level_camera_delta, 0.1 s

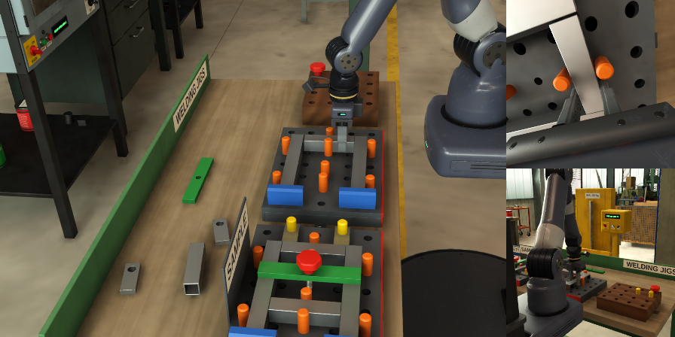R 164 785 1316, 0 100 1, 17 -1 99, 30. Base. Camera 842, -3 54 84, 100 6 0

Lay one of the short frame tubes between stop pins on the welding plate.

R500501501500500500510 B500500500
